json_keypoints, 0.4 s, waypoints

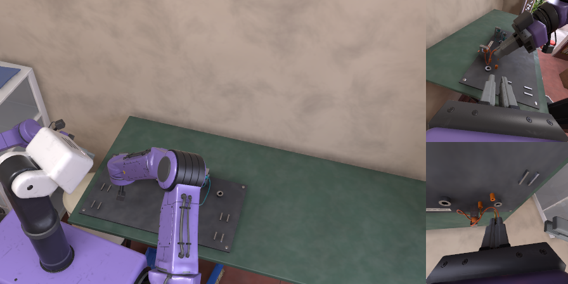R 530 148 78, 59 37 -72, -51 86 2, 3. L 492 266 94, 25 -84 -48, -96 -29 0, 14. Base. Camera -242 -426 1196, 65 23 -73, 37 -93 4
{"right": {"points": [458.4, 104.6, 164.2, 535.4, 138.7, 77.9, 523.9, 158.3, 78.4]}, "left": {"points": [461.3, 366.6, 151.5, 475.7, 261.0, 93.9, 507.9, 270.8, 93.9]}, "base": [0.0, 0.0, 0.000]}

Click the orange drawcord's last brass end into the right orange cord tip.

{"right": {"points": [456.9, 103.4, 145.1, 534.5, 139.7, 60.6, 524.0, 156.7, 60.5]}, "left": {"points": [461.6, 366.2, 151.3, 476.0, 260.6, 93.6, 508.2, 270.4, 93.5]}}
